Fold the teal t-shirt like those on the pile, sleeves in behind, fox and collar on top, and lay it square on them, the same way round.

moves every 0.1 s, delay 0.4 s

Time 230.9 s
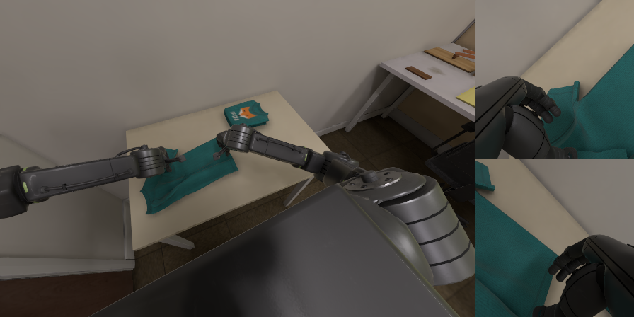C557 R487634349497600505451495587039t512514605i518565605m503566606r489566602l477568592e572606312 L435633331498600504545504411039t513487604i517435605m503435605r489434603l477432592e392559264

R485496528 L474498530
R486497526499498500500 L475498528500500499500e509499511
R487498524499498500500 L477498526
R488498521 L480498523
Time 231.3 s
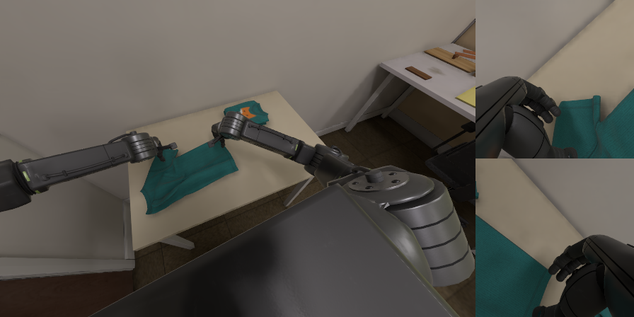C557 R481633360498600503449496586040t512513605i518566605m503566606r489566602l477568592e565605316 L426632343498600503545503411039t513487604i517435605m503435605r489434603l477432592e393560265

R490498518 L483498520
R493498512 L488499513
hold
hold
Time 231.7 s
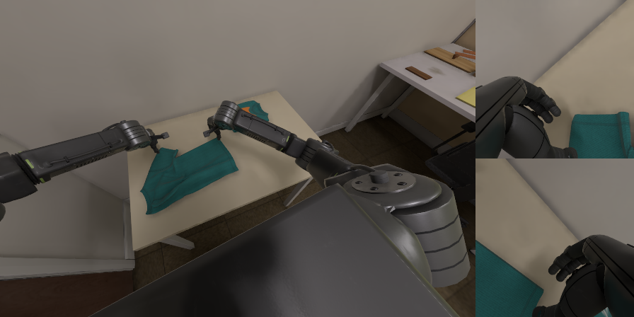C557 R477632369499600502447498585040t512513605i518566605m503566606r489566602l477568592e559603320 L418632352499600501545501411039t513487604i517435605m503435605r489434603l477432592e396560268

hold
hold
hold
R500501499t500501500i500499500m500498499r500499500 Lr500501500
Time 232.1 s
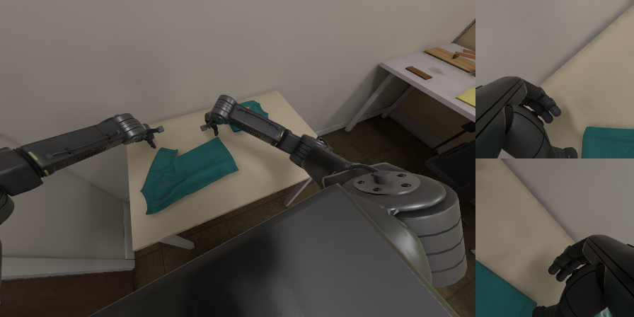C557 R474632373499600501446498584040t512513605i518566605m503566606r489566602l477568592e555601322 L414632357499600501545502411039t513487604i517435605m503435605r489434603l477432592e398560269

R501503499500499499500t500505500i500495500m500494499r500495500l500496500 L502502499t500495500i500505500m500504500r500505500l500505500
R501507499499499499500 L503506499
R502510499t500502500i500499500m499500500r500496500l500495500 L504510499m500504500l500505500
R502513500t501510498i500496499m500498500 L505513499t500496500m500501500
R502515500499499499500t500502500i500498500m500499500l500499500 L505515499t501486497i500506499m500503499
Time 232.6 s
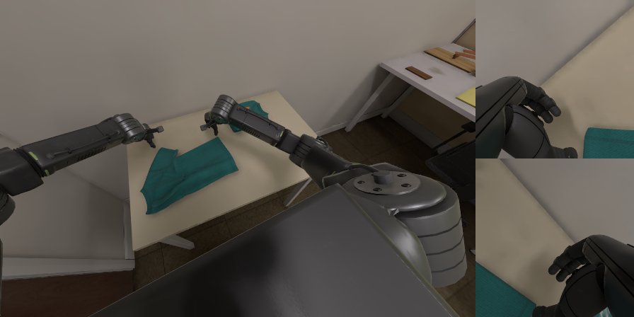C557 R474632374499600502446498584040t512513605i518565605m503565606r489566602l477568592e555601322 L413632357499600502545502411039t513487604i517435605m503435605r489435603l477432592e398560269

R502517500498499499500t501506499i500496500l500499500 L505517499t500499500i500501500m500500501
R502519499t500497500i500500501 L505518499t500491498i500505499m500504500
R501519499498499499500t500497500i500501500 L504519499t499506502i500497501m500500501
R501519499 L502519499
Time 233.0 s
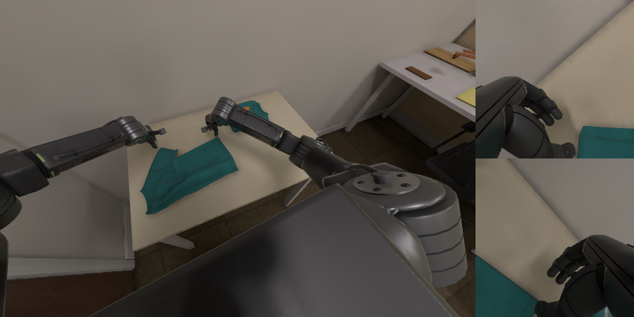C557 R474634374500600501446499584030t513519604i518561605m503561605r489561602l476563592e555602321 L414634357499600502545502411030t513482604i517440605m503439605r489439603l476438592e398562270

R501519499 L501519498
R501518499 L501518498500500500500t500503500i500499500e507510504
R501517499 L501517498e507508504
R501515499 L501515498
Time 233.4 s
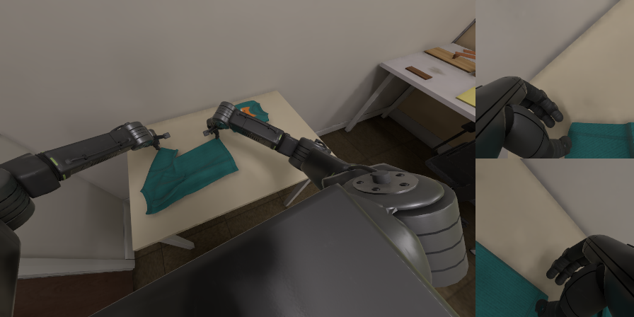C557 R475640374501600499445501583027t513520604i518559606m503560605r489560602l476562592e555603320 L416640357499600502545502411019t513475603i517443605m503442605r489439603l476438592e400565271

R500512499 L500513499
R500508499 L500508499
hold
hold
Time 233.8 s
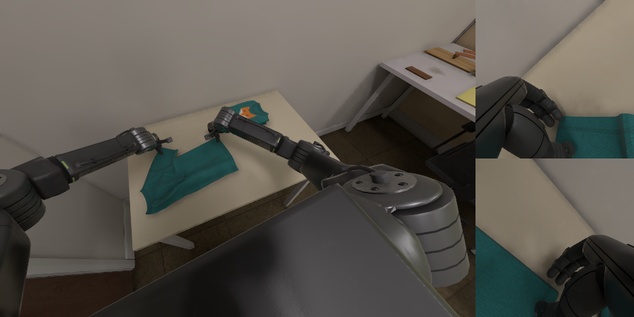C557 R475646374501600498444502583028t513519604i518560605m503560605r489560602l476562592e554604319 L416646357499600502545502411028t512481604i517440605m503440606r489439603l476438592e402568272

Rt500503500i500499500r500495500l501496500
Rt501507499i500496499m500498500l501495500
Rt501512498i500494499m500497500
Rt501510498i500495499r500497500l500497500
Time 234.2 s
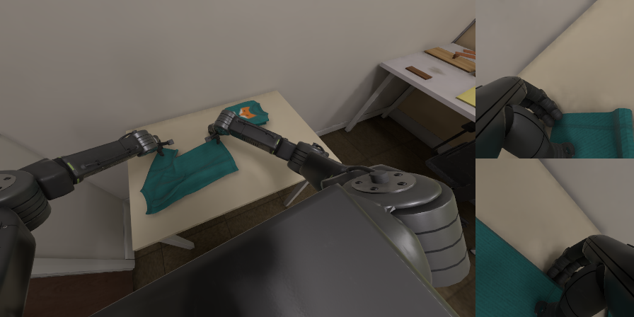C557 R475649374501600498444502583029t513519604i518560605m503560605r489560602l476562592e554605318 L416649357499600502545502411028t512481604i517440605m503440606r489439603l476438592e403570272

Rt500504500m500498500r500497500l500497500
Rt500499501r500497500l500497500 Li501500500
Rt499497501i500500501m500499500r500497500l500497500
Rt499496501m500499500
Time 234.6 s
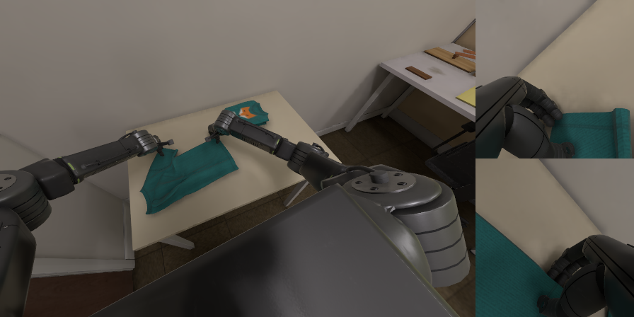C557 R475649374501600498444502583020t513525603i518556604m503558605r489556602l477557592e554605319 L416649357499600502545502411028t512481604i517440605m503440606r489439603l476438592e403570272

Rr500498500 Lt501500500
Rm500499500l500499500
Lt501499500i500501500m500502499r500502500l500501500
Rt501508498i500495499m500497499r500499500l500499500 Lt500496500i499505500m500506500r500506500l500505500
Rt502519493i500489496m500494498
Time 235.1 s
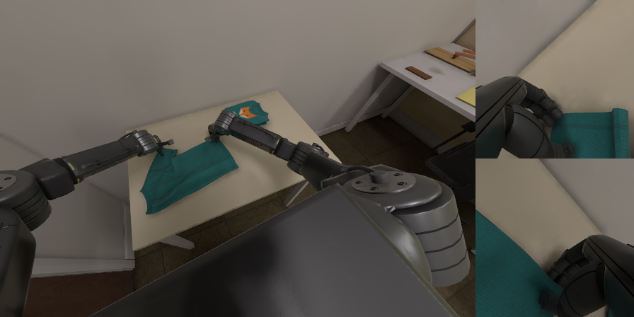C557 R475649374501600498444502583014t513528603i518554605m503556605r489552602l477553592e554605318 L416649357499600502545502411028t512481604i518440605m503440606r489439603l476438592e403570272

Rt504529486i499483494m500491497l500499500 Lt500496500i500505500m500505500r500506500l501505500
Rm500492498r500498500l500498500 Lt500496500i500505500m500506500r500506500l501506500
Ri499486495m501493498 Lt500496500i500505500m500506500r500506500
Rt503521488i500485494m501493498r500497500l500497500 Lt500496500i500505500m500505500r500506499l500505500
Rt503522488i500484494m501493498r500497500l500497500 Lt500496500i500505500m500506500r500506499l500505500
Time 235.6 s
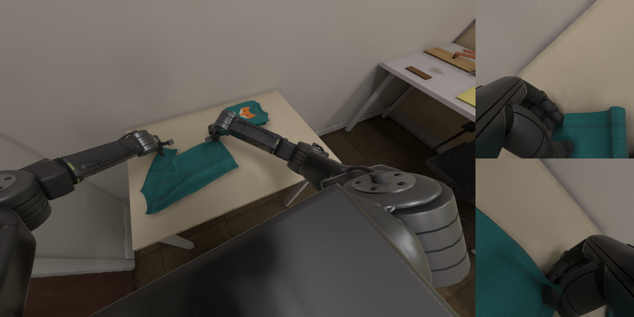C557 R475649374501600498444502583005t514534602i518549604m503553604r489550602l477552592e554605318 L416649357499600502545502411022t512479604i518444605m503445606r489444603l476442592e403570272

Rt503523487i500483493m500492497 Lt500495500i500505500m500506500r500506500l500505500
Rr500498500l500498500 Lt500495500i500506500m500506500r500505500l500505500
Rt502524487i498482493m500491497r500498500l500498500 Lt500495500i500506500m500506499r500505500l500505500
Rr500498500 Lt500495500i500506499m500506499r500505500l500505500
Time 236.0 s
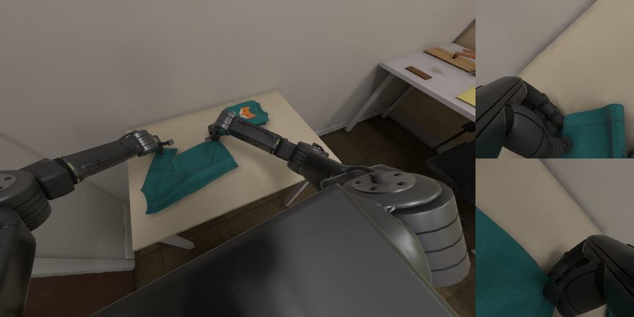C557 R475649374501600498444502583000t514537601i517549604m504549604r489547602l477549592e554605318 L416648357499600502545502411011t512474604i518450605m503452606r489452602l477449592e403570272

Ri493487494m500490497r500498500l500498500 Lt500494500i500506499l500506500
Rt504523486i492487494r500498500l500498500 Lt500494500
Rm501489496 Lt500493500
Rt505524486i495484493l500498500 Lt502486495i499508497m501504498
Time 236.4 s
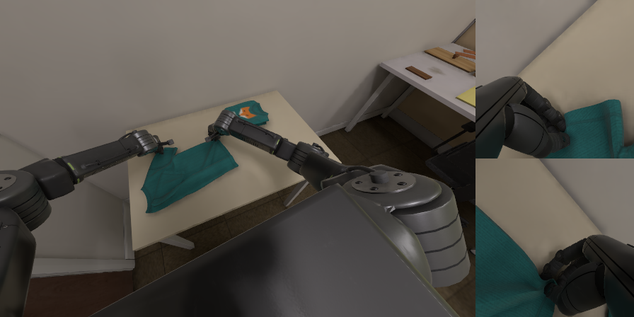C557 R475649374501600498444502583000t514539601i524545604m503549604r489545602l477547592e554605318 L416648357499600502545502411000t512470605i518456606m503458606r489458602l477455592e403570272

Ri498482492r500499500 Lt504473487i498515493m501507496
Rm501489495 Lt506461477i496521488m501509494
Rt506525485i497482491m501488495r500498500 Lt506464479i497520489
Ri499481491l500499500 Lt506469481
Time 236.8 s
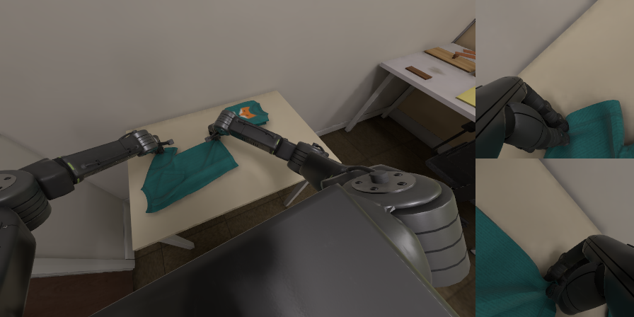C557 R475649374501600498444502583000t511539601i518546605m503548605r489542602l477544592e554605319 L416648357499600502545502411000t512468606i518458605m503462605r489461602l477460592e403570272

Rt507525485
Lm501510495
hold
hold
